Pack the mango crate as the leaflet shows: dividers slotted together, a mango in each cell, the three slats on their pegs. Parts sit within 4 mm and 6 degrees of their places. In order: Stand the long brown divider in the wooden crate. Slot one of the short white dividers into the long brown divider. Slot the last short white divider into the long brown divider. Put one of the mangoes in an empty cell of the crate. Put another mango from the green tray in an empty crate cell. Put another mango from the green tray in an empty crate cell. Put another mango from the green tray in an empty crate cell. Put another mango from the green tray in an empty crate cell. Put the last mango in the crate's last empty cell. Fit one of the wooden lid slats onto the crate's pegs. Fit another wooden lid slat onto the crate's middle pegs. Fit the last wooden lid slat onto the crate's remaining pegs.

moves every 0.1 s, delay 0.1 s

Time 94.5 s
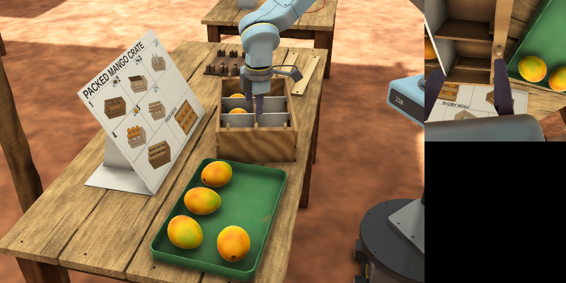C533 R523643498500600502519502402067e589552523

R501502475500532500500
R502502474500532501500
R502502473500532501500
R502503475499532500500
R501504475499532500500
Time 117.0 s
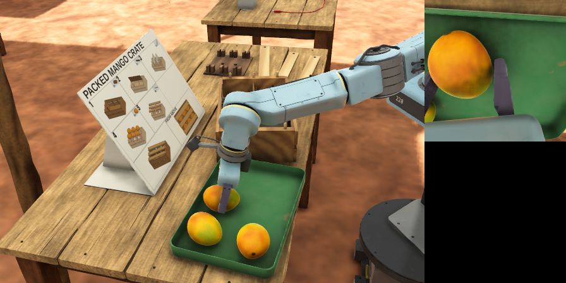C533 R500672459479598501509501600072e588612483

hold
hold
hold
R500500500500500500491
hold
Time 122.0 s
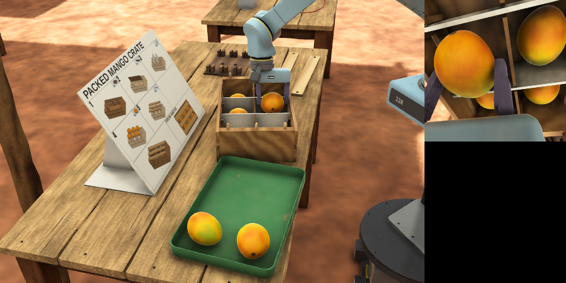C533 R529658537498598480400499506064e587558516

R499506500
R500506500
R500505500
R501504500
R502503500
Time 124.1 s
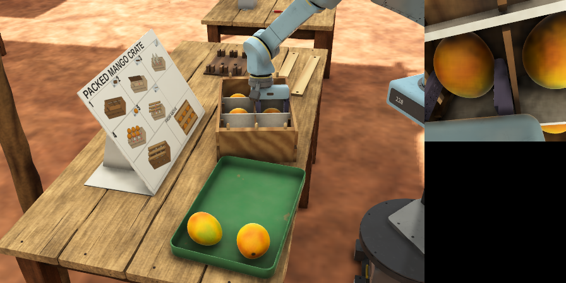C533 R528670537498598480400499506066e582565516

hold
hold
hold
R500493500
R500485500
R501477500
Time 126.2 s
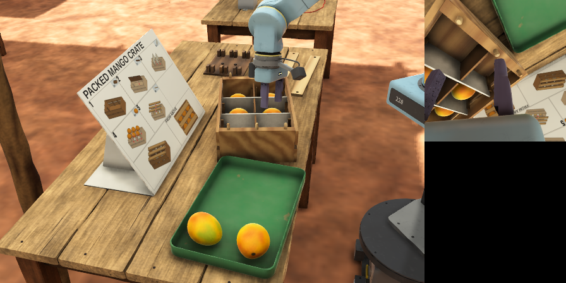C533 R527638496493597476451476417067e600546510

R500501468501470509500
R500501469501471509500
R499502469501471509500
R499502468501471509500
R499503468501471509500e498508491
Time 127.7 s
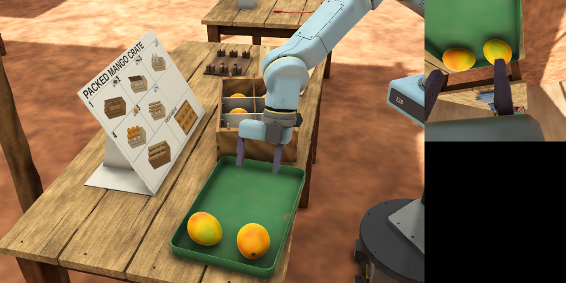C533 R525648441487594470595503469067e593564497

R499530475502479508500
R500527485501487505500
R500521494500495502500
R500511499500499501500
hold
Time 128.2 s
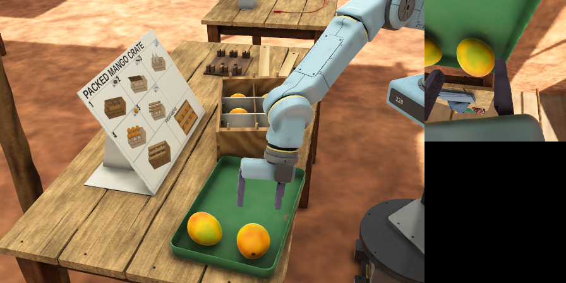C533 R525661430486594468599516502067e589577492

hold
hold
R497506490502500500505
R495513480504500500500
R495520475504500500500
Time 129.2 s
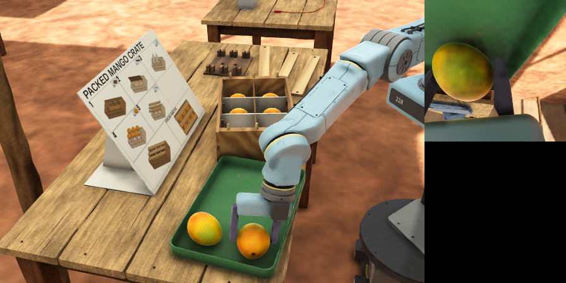C533 R522674418486595474599516503072e589603482

R498500499
R499500500
hold
hold
R500499500500501500491
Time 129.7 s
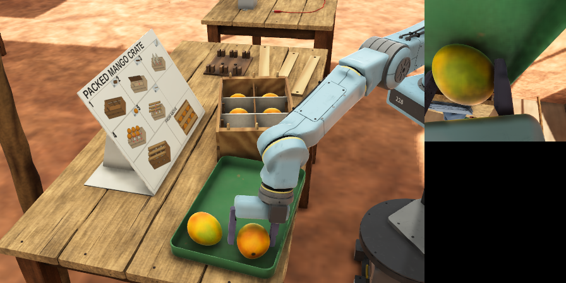C533 R521674418486595474599516503072e589606482

hold
R500500500500500500500
hold
hold
hold
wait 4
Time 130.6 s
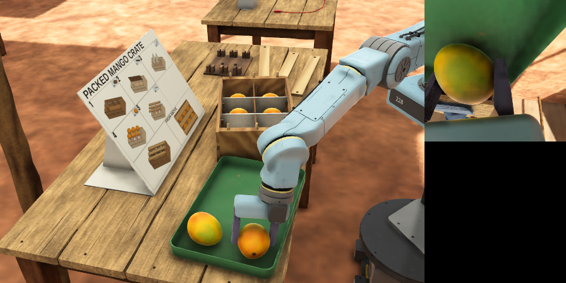C533 R521674418485595474599516502064e589606482

R502496507
R505493514500501500500
R508492523
R509496528500501500500
R508501525
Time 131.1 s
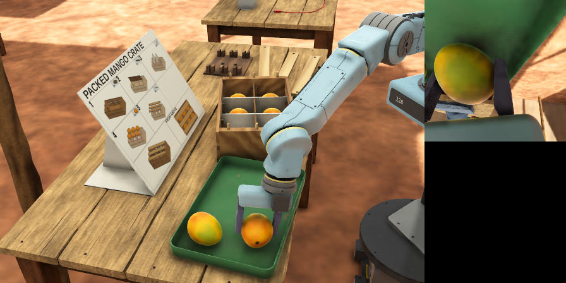C533 R523672425485595474599516501064e589593485

R506506516
R503505508
hold
R500499500
hold
R500500500500500500508
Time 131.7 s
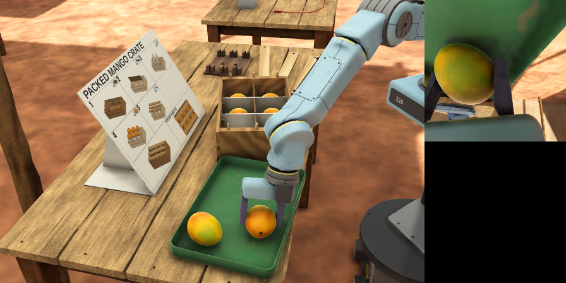C533 R525674431485595474599516500064e589585489

hold
hold
hold
hold
hold
R503498501506500495500
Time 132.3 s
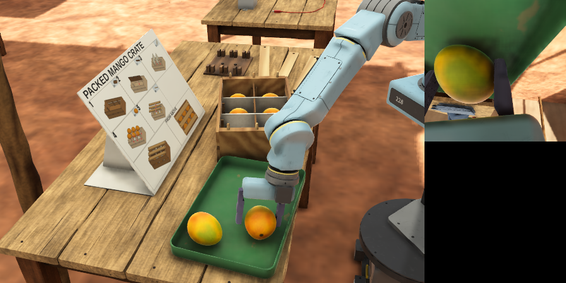C533 R525674431485595474599516500072e589585489

R505496502511501491500
R503495500512501490500
R499495501511501491500
R499497500507500495500
R500499500
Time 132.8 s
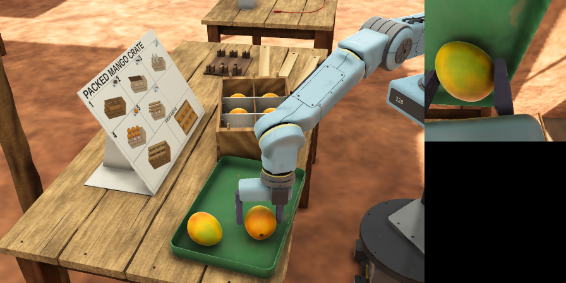C533 R526672432499600491600501501072e589596484

hold
hold
hold
hold
R500500500500500500491
hold
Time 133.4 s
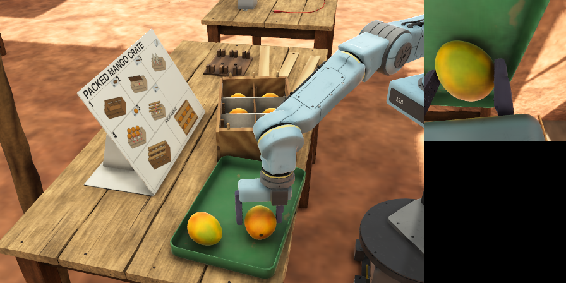C533 R526671432500600492600500501072e589598484

hold
R500500500500500500496
hold
hold
R500500500500500500496
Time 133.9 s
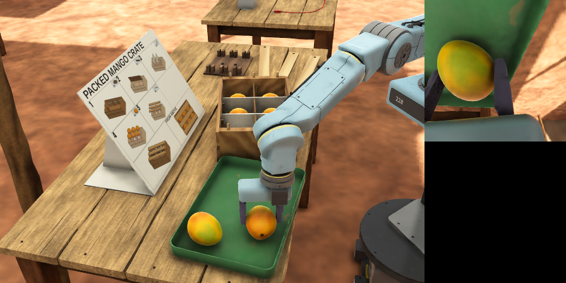C533 R526671432500600492600500501063e589598484

R500500500500500500490
hold
R500500500500500500510
hold
hold
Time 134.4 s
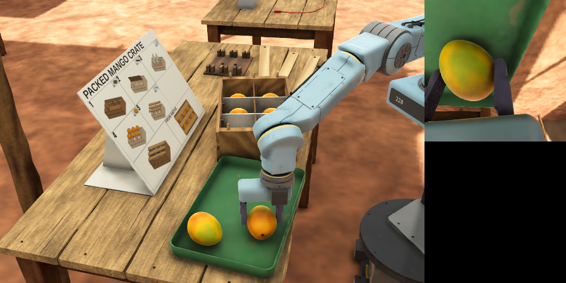C533 R526671432500600492600500501067e589598484

R500500500500500500491
hold
hold
hold
R500500500500500500497
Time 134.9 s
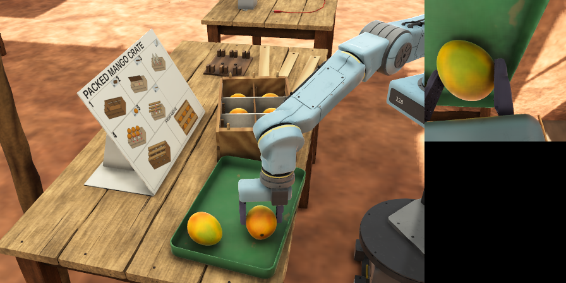C533 R527671432500600492600500501064e589598484

hold
R500500500500500500496
R500500500500500500490
R500500500500500499510
hold
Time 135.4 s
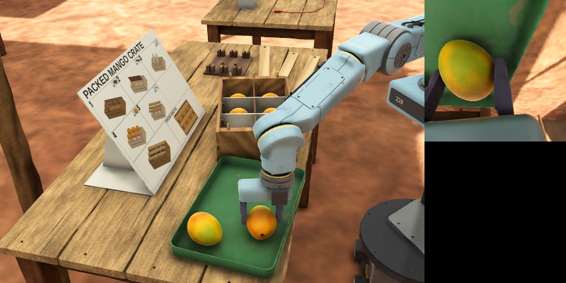C533 R526671432500600492600500501061e589598484

hold
R500500501500500500491
hold
R500500500
hold
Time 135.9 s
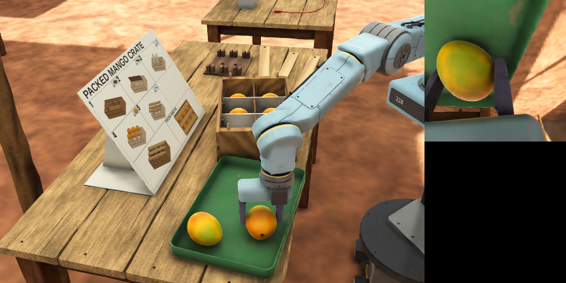C533 R527671432500600492600500501064e589599484

hold
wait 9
R500491504
R499481510
R497473522500501501500
R497471533
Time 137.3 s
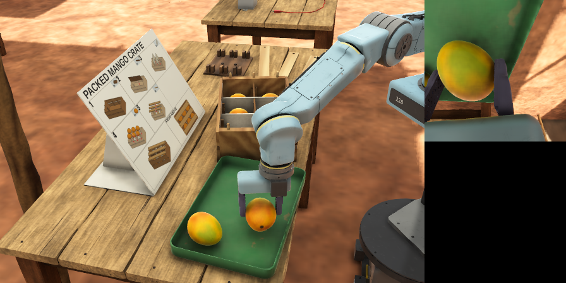C533 R526666435500600492600500501064e589594485

R496469543499501500500
R495471549499501500500e502453527
R495474552499501500500
R495475553499502500500
R494477554
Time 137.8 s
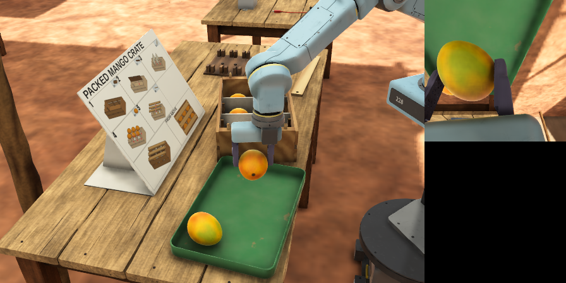C533 R524651460500600490600500498064e589568499

R494479554500501500500
R495481554499502500500
R495483555499502500500
R494486556
R494490556500501500500
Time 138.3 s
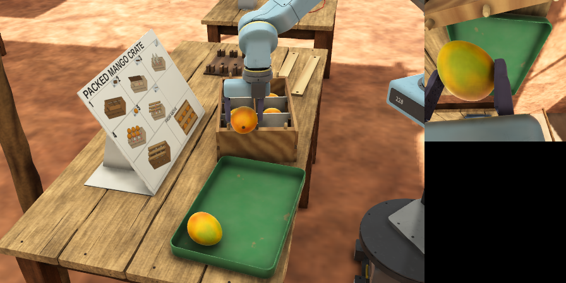C533 R521641491500599489600500495064e590553518

R494500554500502500500
R495510548499502500500e495499523
R497521530
R499527513
R500526503
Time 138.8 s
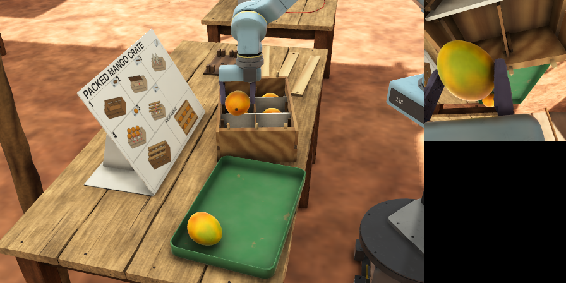C533 R519646515500599488600499493064e588550531

R500519500
R500510500
hold
hold
hold
R500504499
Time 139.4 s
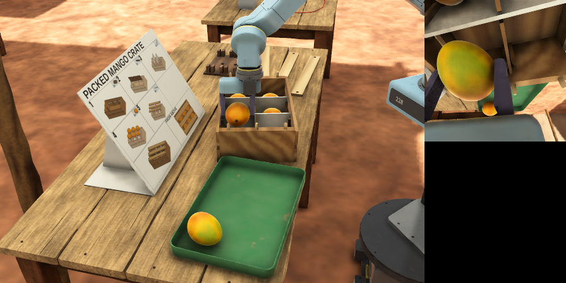C533 R519653515500599488600500493064e585554532

R500509498
R500513498
R501513499
R501510500
R502507500
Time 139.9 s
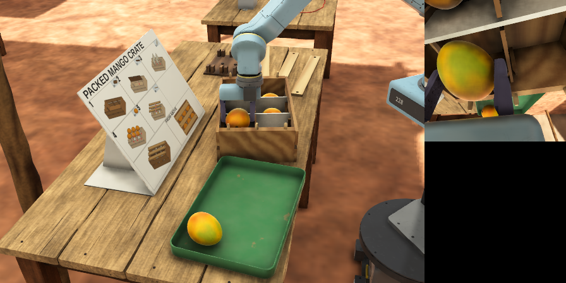C533 R519658514500599488600500493064e583557531

R501506500
R500506500
R499505500
R499503500
R498502500
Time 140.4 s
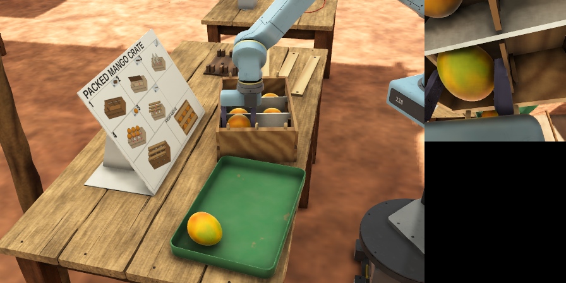C533 R519662514500599488600499493064e582559531

R498503500
R498504500
R499505500
R500507500
R501510501
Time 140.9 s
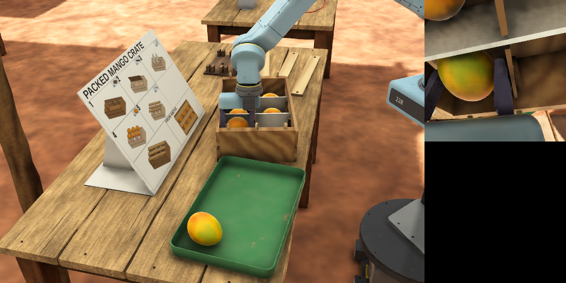C533 R518664514499599488600500493064e581561531

R501510500
R501509500
R500508500
R500507501
hold
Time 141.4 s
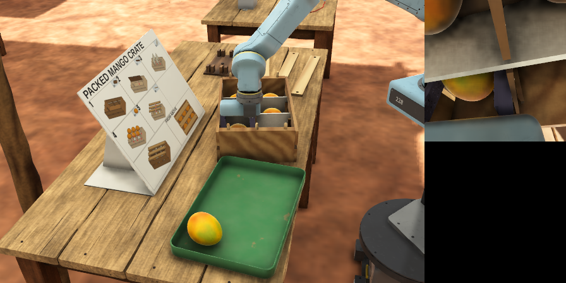C533 R519669514500599488600500493064e579564531

R500500500
hold
hold
R501500500500500500503
R502500500
hold
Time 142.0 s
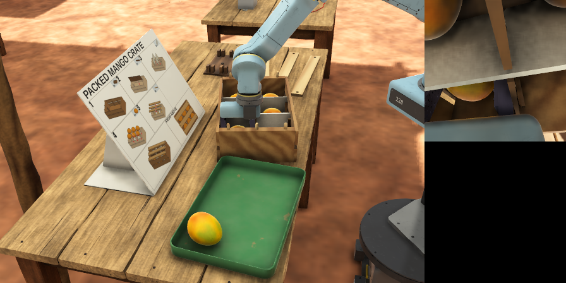C533 R519670514500599488600500493064e579564531

hold
hold
hold
R500493500
R500486500
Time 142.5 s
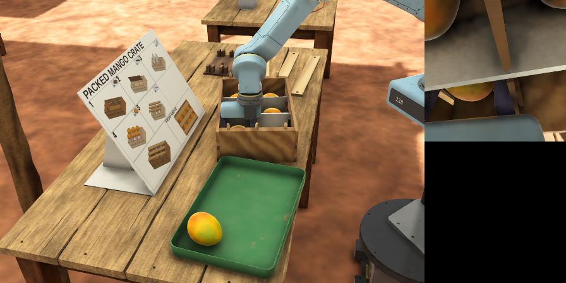C533 R519670514500599488600500493067e579564531

R500477500
R500471500
R500463499
R499459494500499501500
R493464476499495504500
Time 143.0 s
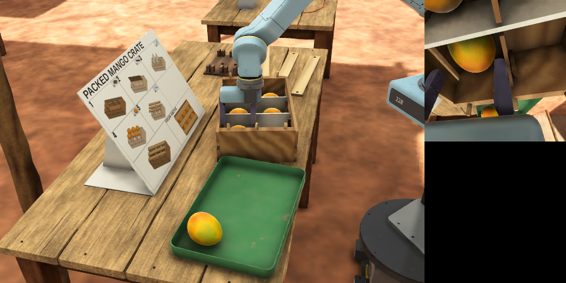C533 R519657514499599488600500492067e584556532

R487473457497491508500e508495482
R483486444496488511500
R482495441497486513500
R481501439497485514500
R481505438497484515500
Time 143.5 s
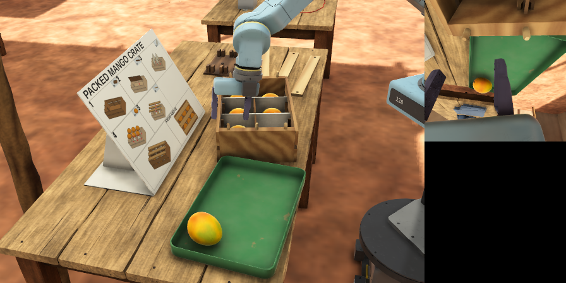C533 R512644491486597483598516510067e587555523

R480509439497484517500
R481512440498484517500
R482517442499485517500
R483523445500487516500
R486529454500489513500
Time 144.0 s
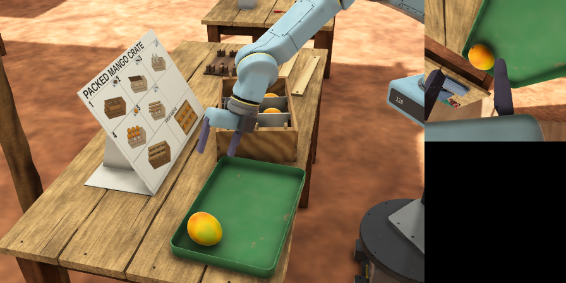C533 R501649458465589472582544537067e584568508

R489532466500492510500
R493528482500495507500
R497522492500498504500
R499513499
hold
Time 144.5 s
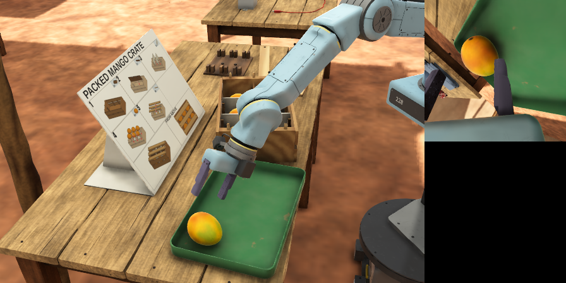C533 R496664443455583468568556547067e581586499

hold
hold
R501506490500498500505
R501513481500496500500
R500519476500496500500
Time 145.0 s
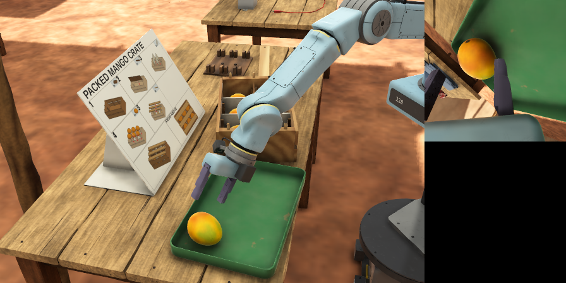C533 R496666441454583467567556548070e581588498

R498520478500497500500
R496518484
R494514490
R494508495
R495503497
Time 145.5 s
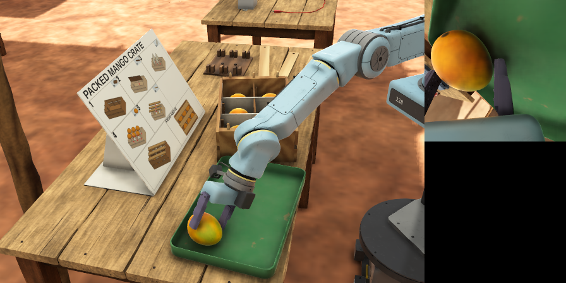C533 R495675431456583465565556551072e581607493

R497500498
R499500499
hold
hold
R500500500500500500490
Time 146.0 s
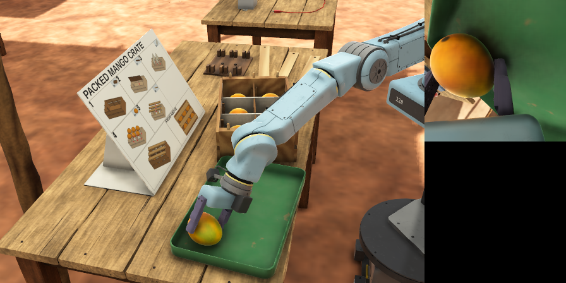C533 R494676430456583465565556551072e581612492

hold
hold
hold
R500500501500500500497
hold
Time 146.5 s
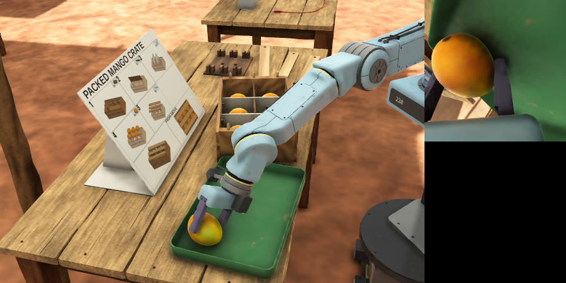C533 R494676430456583465565556551063e581612492

hold
hold
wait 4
R506497504500497499500
R512494510500494499500
R518493515500491500500
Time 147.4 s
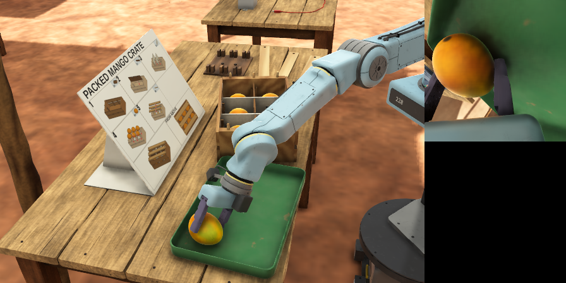C533 R495676431457583464564556552062e581608493

R523496517500489500500
R526498520500487500500
R527499523500485500500
R525501521500486500500
R518503514499490500500
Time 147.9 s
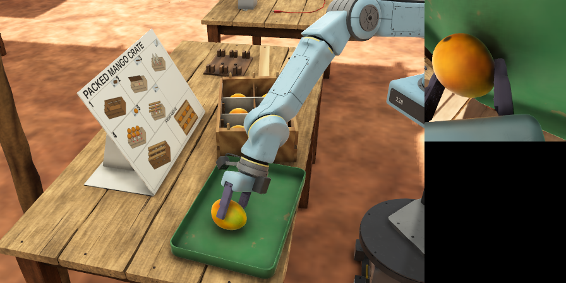C533 R507675441466583456551555566062e577587508

R511505508499494499500
R504503504
hold
R500499499500500500500
hold
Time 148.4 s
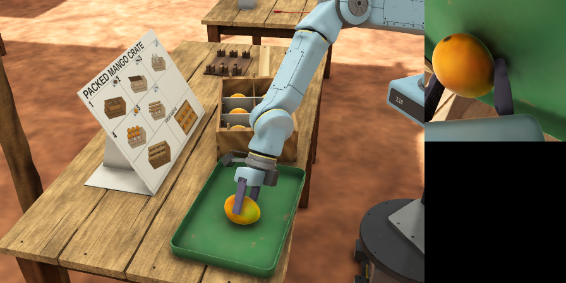C533 R513676446471583452545556570062e574585515

R500500500500500500510
hold
hold
hold
hold
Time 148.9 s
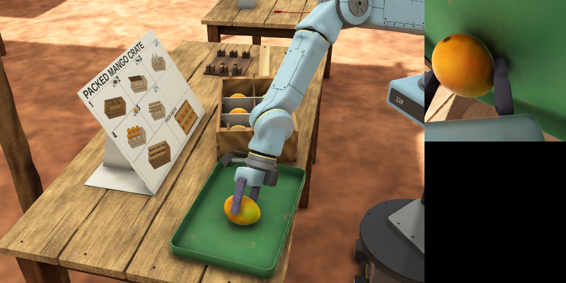C533 R513676445471583453545555570072e574585515

hold
R502501503506501498500
R503500506513502496500e514492472
R503497505519502494500
R502494505523502493500
R501493503524502493500
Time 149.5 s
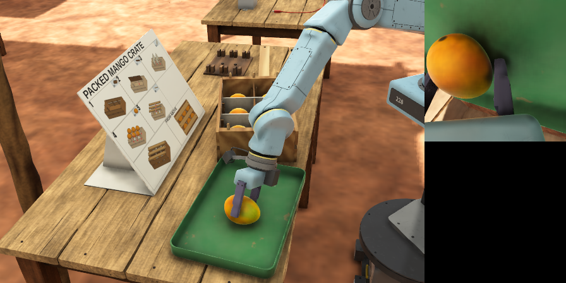C533 R514676447475591468549540577072e579583505

R501493502522501494500
R500493501520501495500
R500495499516500496500
R500497498510500497500
hold
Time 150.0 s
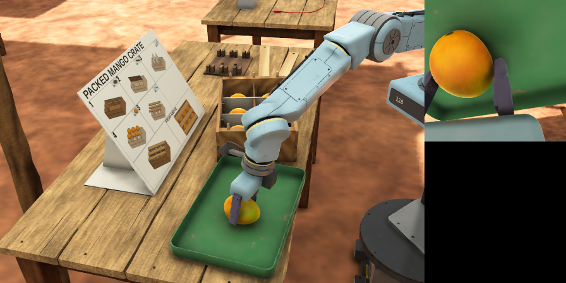C533 R514672448486599505553504585072e585595490

hold
hold
hold
hold
R500500500500502499500
R501500499499504499500
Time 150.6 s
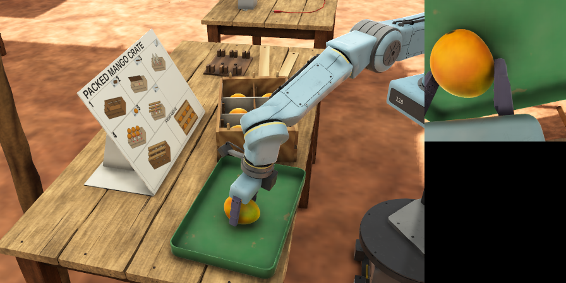C533 R514672447487599508553500585072e585599489

R501500499499505499500
R501498499500504499500
R500500499
R500500499500501500500
hold
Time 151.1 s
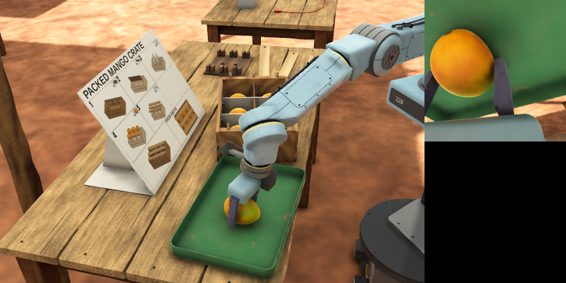C533 R514671447489599508559500581072e585601488

hold
R500500500500500500491
hold
hold
R500500500500500500496
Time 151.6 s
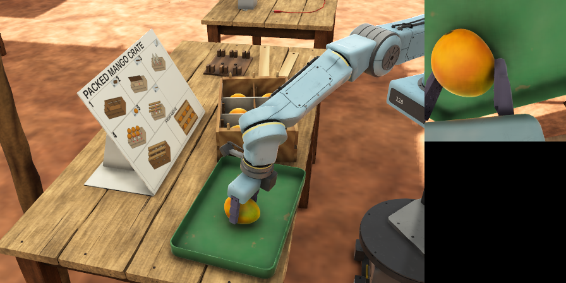C533 R515671447489599508559500580065e585601488

hold
hold
R500500500500500500490
R500500500500500500490
hold
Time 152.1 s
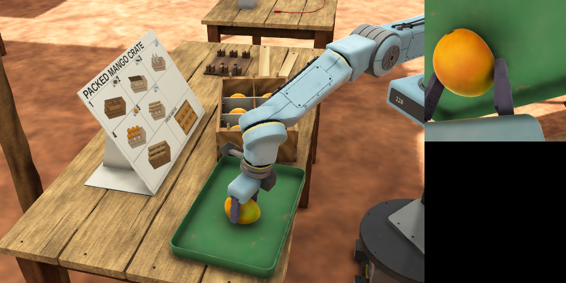C533 R514671447489599508559500580063e585601488

R500500500500500500504
hold
hold
hold
hold
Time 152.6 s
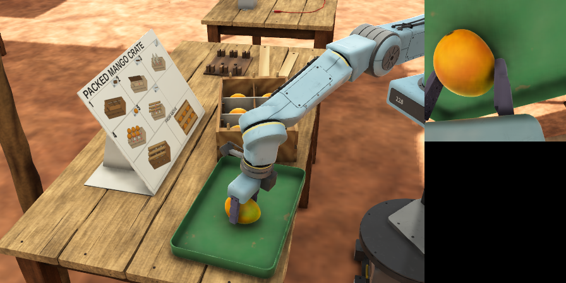C533 R514671447489599508559500580066e585601488

hold
hold
R500500500500500500497
hold
R500500500500500500496
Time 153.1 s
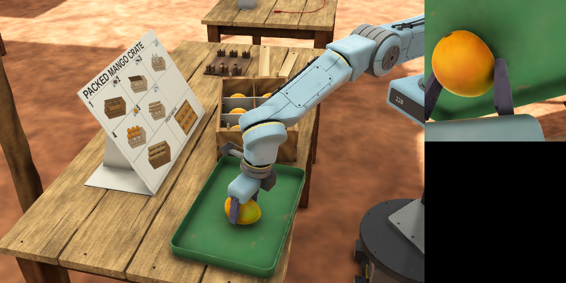C533 R514671447489599508559500580066e585601488

hold
hold
R500500500500500500496
R500500500500500500490
hold
